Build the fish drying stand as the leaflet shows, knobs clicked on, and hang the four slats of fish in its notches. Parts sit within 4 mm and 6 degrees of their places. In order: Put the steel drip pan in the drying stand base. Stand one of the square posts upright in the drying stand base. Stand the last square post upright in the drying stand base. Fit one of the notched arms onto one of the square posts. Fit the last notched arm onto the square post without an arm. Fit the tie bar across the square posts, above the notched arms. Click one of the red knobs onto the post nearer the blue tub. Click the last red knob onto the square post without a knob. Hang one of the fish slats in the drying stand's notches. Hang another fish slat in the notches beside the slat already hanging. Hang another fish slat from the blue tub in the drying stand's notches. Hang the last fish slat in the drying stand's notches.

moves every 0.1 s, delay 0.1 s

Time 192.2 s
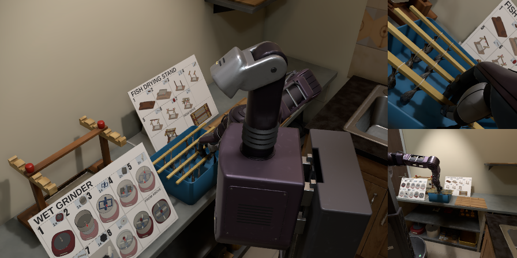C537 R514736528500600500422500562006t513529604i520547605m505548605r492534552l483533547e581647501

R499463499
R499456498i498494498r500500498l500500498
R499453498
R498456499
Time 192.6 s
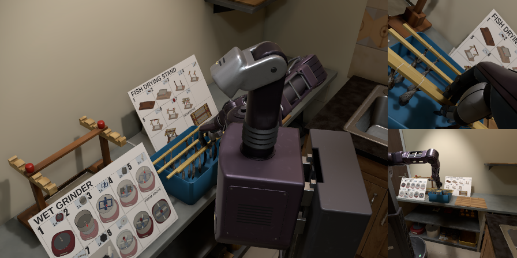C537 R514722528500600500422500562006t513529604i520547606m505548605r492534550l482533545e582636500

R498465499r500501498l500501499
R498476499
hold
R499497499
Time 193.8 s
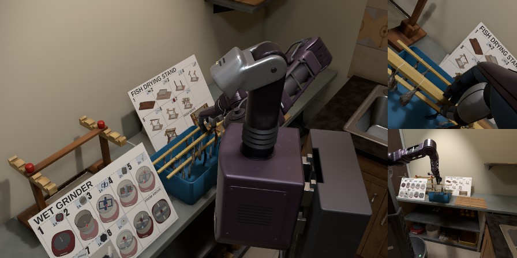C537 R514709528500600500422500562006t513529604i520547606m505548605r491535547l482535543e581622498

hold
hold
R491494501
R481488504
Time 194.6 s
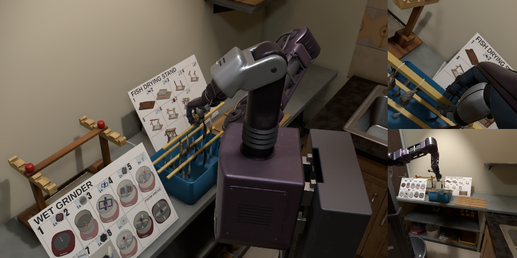C537 R501701531500600499422501562006t513529604i520547606m505548605r491535547l482535543e573617502

R460472511501500500500
R462473510
R468477508
R477484505t500511496r500501500
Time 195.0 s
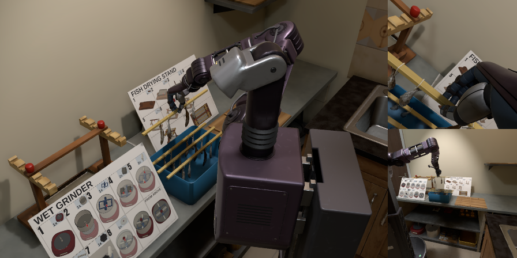C537 R486690536501600500422501562006t513529604i520547606m505547605r491535547l482535543e563615507

R488491502
R495496500
hold
hold
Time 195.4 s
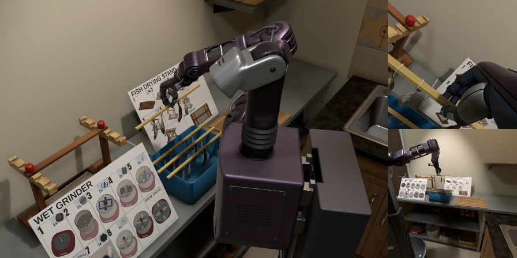C537 R481687537500600500422500562006t512529604i520547605m505548605r491536547l482535543e560616509

hold
B504498500
B513494501
B523490502
B524489502
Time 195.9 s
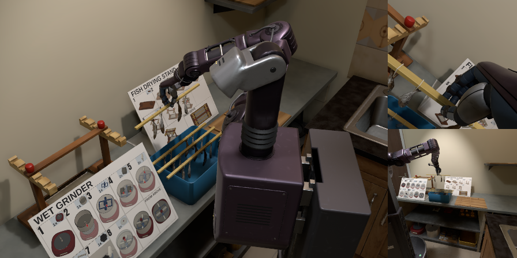C537 R479686538500600500422499562006t512529604i520547605m505548605r491536547l482535543e555616512

B514494501
hold
hold
hold
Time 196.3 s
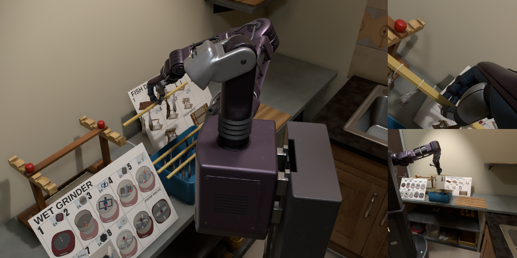C537 R471687542501600500421501562006t512529604i520547605m505548605r491536547l482535543e552616513

hold
hold
hold
hold
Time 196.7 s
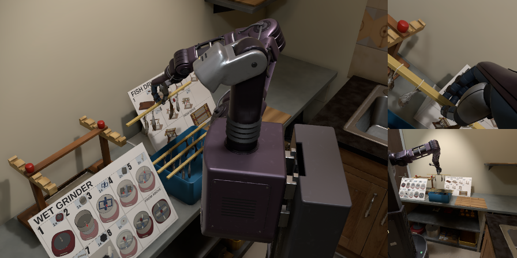C537 R473687542500600500421500562006t512529604i520547605m505548605r491536547l482535543e552616513

hold
hold
hold
R493489494501500504500
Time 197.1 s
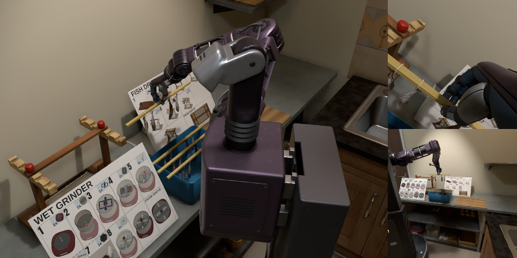C537 R473687542500600500421500562006t512529604i520547605m505548605r491536547l482535543e552616513

R486478489503499509500
R477467482504498512500
R468464478505498513500
R459468477505499511500
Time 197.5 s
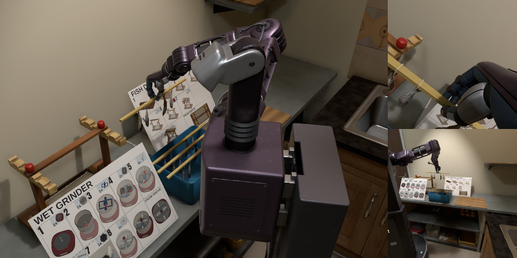C537 R466677537488599504421488560006t512529604i520547605m505548605r491536547l482535543e553617513

R452475478504500508500
R446485479503500504500
R442492479502500501500
R441498481502501499500
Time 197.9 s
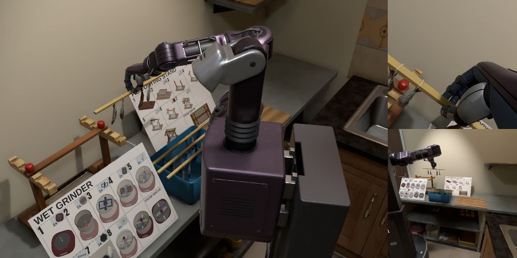C537 R446668529479597509422477559006t512529604i520547605m505548605r491536547l482535543e538631521

R443501482501501497500e425567506
R444502481501501496500e425550496
R447501481502501496500e435515491
R447500481502501497500e444492489
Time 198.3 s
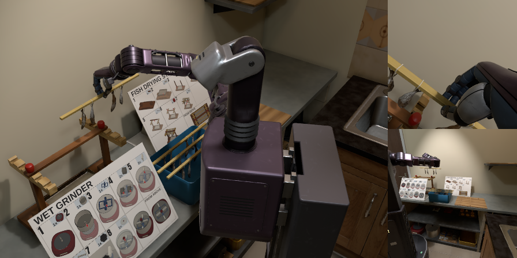C537 R423668522483598510422480560006t512529604i520547605m505548605r491536547l482535543e509650521

R446499482502501497500e446485485
R445503482502501497500e443486479
R444508483501501496500t502511497m500494497e446484475
R450521486499501495500e452489473
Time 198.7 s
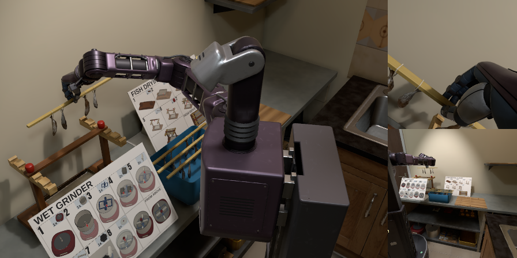C537 R404669516488598512422483561006t512529604i520547605m505548605r491536547l482535543e491645515

R460534492496502495500e461501474
R474548497494502495500e473513479
R485555502492501495500e483519484
R492552504493501496500
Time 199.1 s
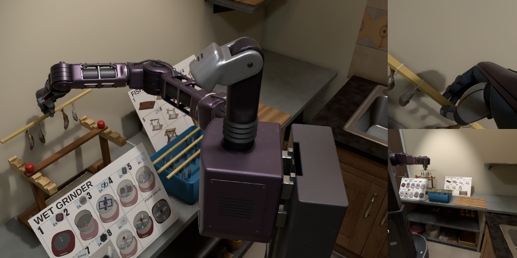C537 R386684511497600507423494563006t512529604i520547605m506547605r491536547l482535543e473647503

R497541503495501498500
R499525501
hold
R502502499500500500500
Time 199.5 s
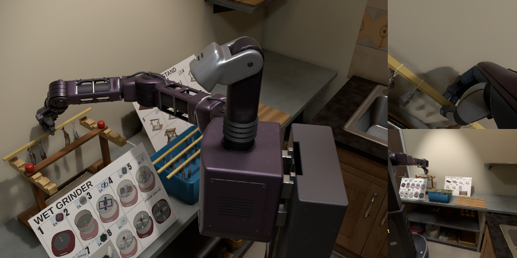C537 R384698512500600500423500564006t512529604i520547605m506547605r491536547l482535543e471651500

hold
hold
hold
hold
R502498499
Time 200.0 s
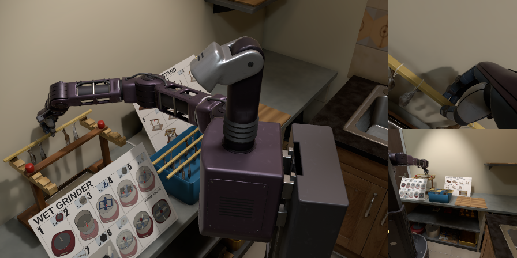C537 R384699512500600500423500564006t512529604i520547605m506547605r491536547l482535543e471652500

R503497499
hold
hold
hold
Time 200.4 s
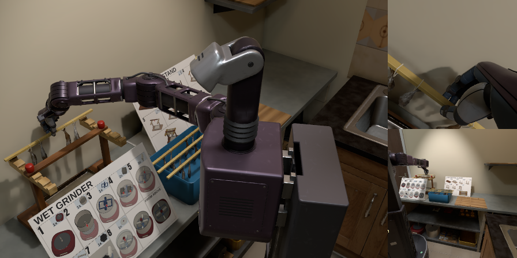C537 R385698513500600500423500564006t512529604i520547605m506547605r491536547l482535543e471651501

R498502500500499500500
R496506502
R497509501
R500511500
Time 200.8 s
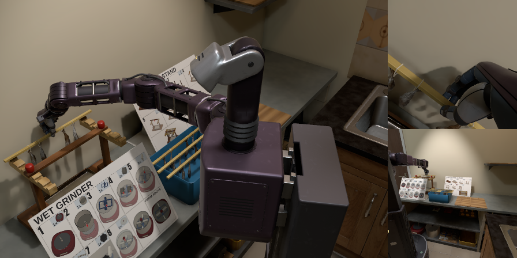C537 R384700513501600500423500563006t512529604i520547605m506547605r491536547l482535543e470652500

R501511499
R502511499
R501506498
hold
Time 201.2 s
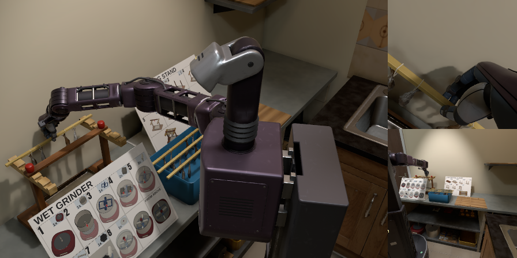C537 R384705513501600500423500563006t512529604i520547605m506547605r491536547l482535543e470654499

hold
hold
Rt501506499i500497499m499497499
Rt499500500i500499500m500499500
Rt500498500i500502500m500502500
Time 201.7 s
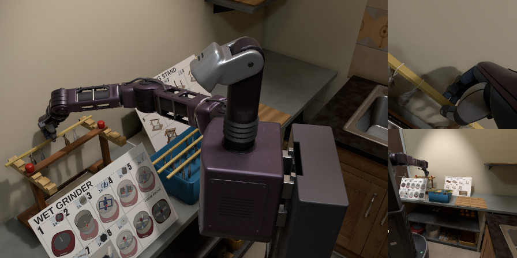C537 R384705513501600500423500563006t512528605i520547606m505548605r491536547l482535543e470655499

Rt500496500i500504500m500504500
Rt500496500i500505500m500505500
Rt500498500i500505500m500505500r500499501l500500501
Rr500500503
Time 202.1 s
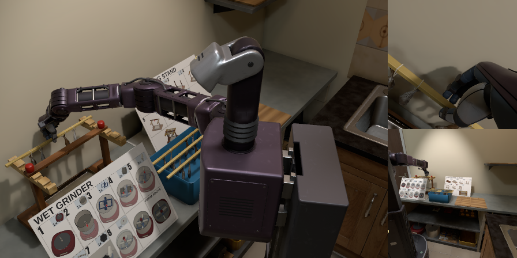C537 R384705513501600500423500563014t512525605i520551606m506551606r491536547l482535543e470655499

Rr500499503l500498504
R502493499r500499506l501497504
R503480499l501499504
R513470500501499500500r500499504l501500503
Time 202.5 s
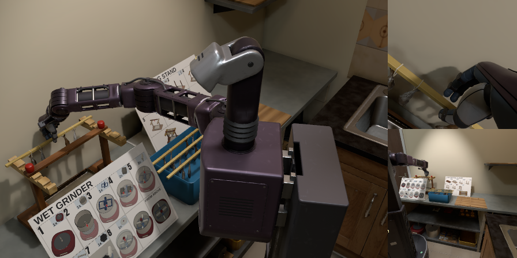C537 R384704513501600500423500563017t512524605i520554606m506554605r491534552l482532547e470653500

R530465501503498500500r500500502
R545466503504497501500r500500501e541485535
R552467504503496501500l500500501e547484534
R554474504503497500500e550487529
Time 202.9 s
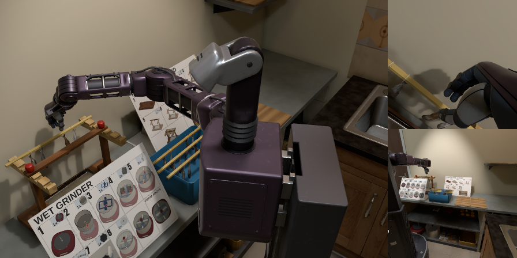C537 R394692514500600504421497561018t512524605i520554606m506554605r492534555l482533549e480649509

R555481504503498500500
R556490505502499499500
R558499507
R558509508500501499500
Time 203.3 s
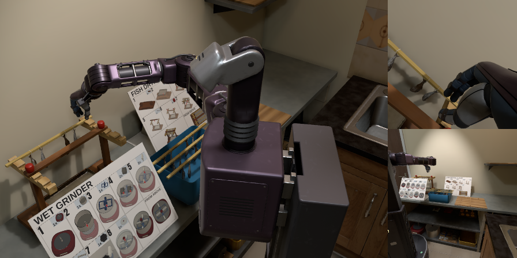C537 R415684517498600508419494559018t512524605i520554606m506554605r492534555l482533550e501645519

R555518509500502499500
R554523509
R552525509499502499500
R552525509499503499500
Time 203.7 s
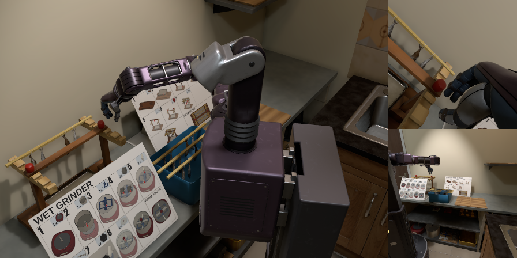C537 R440691522499600508420494560018t512524605i520554606m506554605r492534555l482533550e527642523

R552525509499503498500
R552526509499503498500e544489493
R552526509499502499500
R551526509499501500500
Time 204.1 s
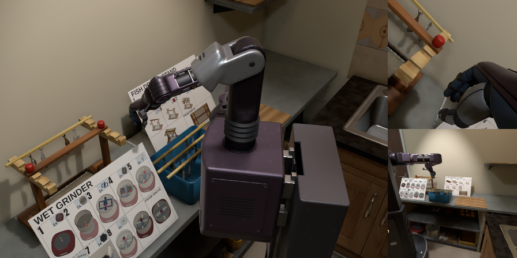C537 R459700525501600507423496563018t512524605i520554606m506554605r492534555l482533550e541639521

R551526509
R551526509498500500500
R551527508497500500500
R550527509497499500500e530497484
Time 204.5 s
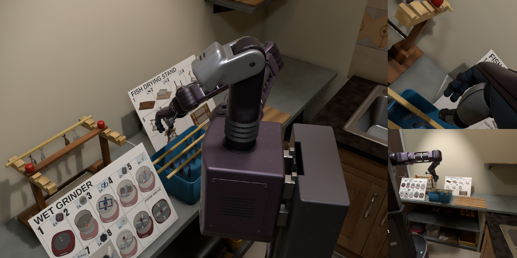C537 R480711529501600506423497564018t512524605i520554606m506554605r492534555l482533550e556633516

R550528509498498500500e529500484
R544524508498498500500
R535520505498498500500
R522513503
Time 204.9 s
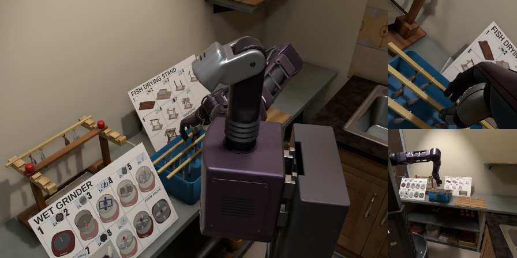C537 R502723534500600502422499562018t512524605i520554606m506554605r492534555l482533550e569633509

hold
R501501500
hold
R499499499500500500500
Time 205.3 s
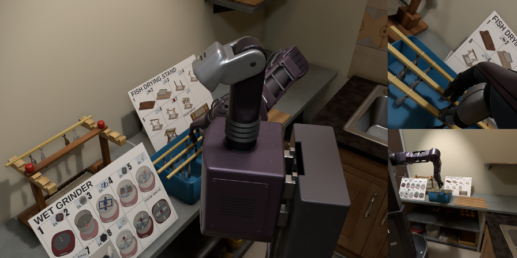C537 R506725534500600501421499562018t512524605i520554606m506554605r492534555l482533550e570634508

R499499499
hold
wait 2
R498500499
R497500499
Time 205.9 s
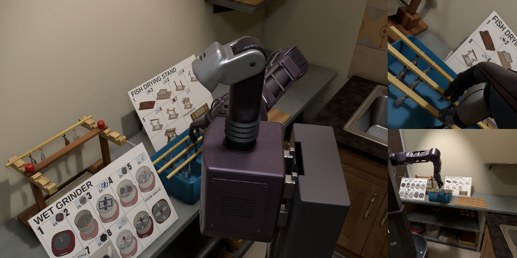C537 R506725534500600501421499562018t512524605i520554606m506554605r492534555l482533550e570634508

R497500499
hold
hold
R499500499
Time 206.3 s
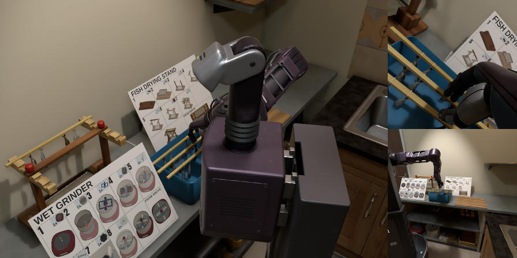C537 R506725534500600501421499562018t512524605i520554606m506554605r492534555l482533550e570634508

R499501499
R499507499
R499515499
R499520500499500500500
R499522500
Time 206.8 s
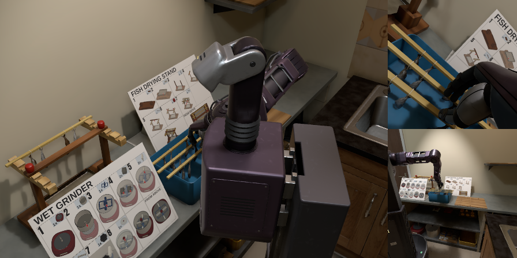C537 R506730534500600501421499562018t512524605i520554606m506554605r492534555l482533550e569639509

R499521499
R499518499
R499511499
hold
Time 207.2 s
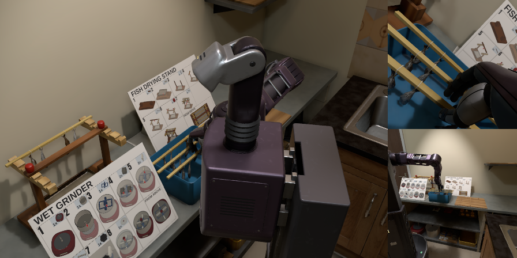C537 R505737534499600500421500562018t512524605i520554606m506554605r492534555l482533550e569644509

hold
Rt500506500i500494500m500495500
hold
R499500499t500506500i500494500m500494500
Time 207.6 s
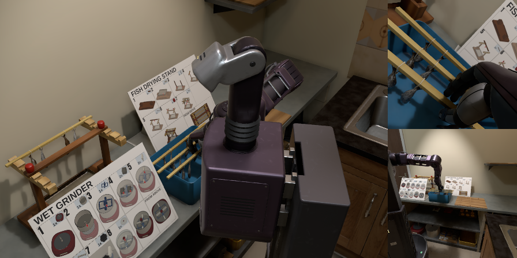C537 R505738534500600500421500562012t512527605i520551606m506552606r492534555l482533550e568645509

Rt500506500i500494500m500494500
Rt500501499i500499499m500494499
Rt501506498i499496499m499498499
Rt502512496i499495498m499497498r500500498l500500498
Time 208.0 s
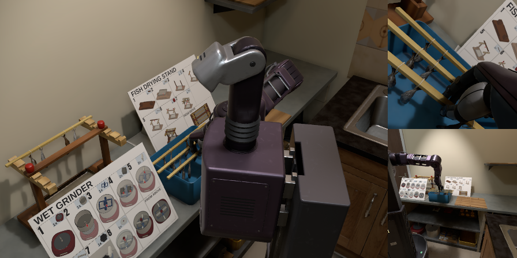C537 R505738534500600500421500562007t512528605i520548606m506547606r492534555l482533550e568645509

Rt502516495i499494498m499496497l501500498
R499499499m500495497r500500498l501500498
R499491499t502514495i498493497r500500498l501500498
R499480499r500500498
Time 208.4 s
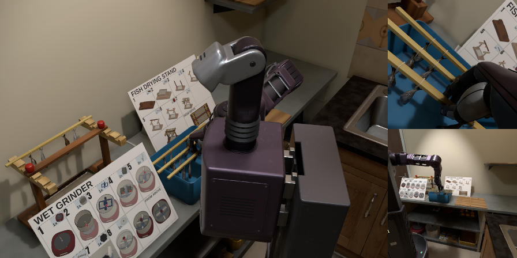C537 R505738534500600500421500562005t512530605i520548606m505548605r492534553l483533548e569644509

R500467499m499494497r500500498l500500498
R499458499
R499453498t501512496r500500498l500500498
R498455498
